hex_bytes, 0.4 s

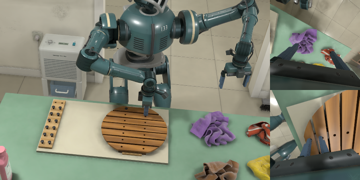R 143 1381 1431, 0 100 2, -7 2 -100, 27. L 544 1201 1451, 0 100 0, 98 0 18, 110. Base. Camera 2218, 4 66 75, 100 -6 0

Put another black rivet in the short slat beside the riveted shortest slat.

4AE87C6EF800800800C18800800800800800800000800800800
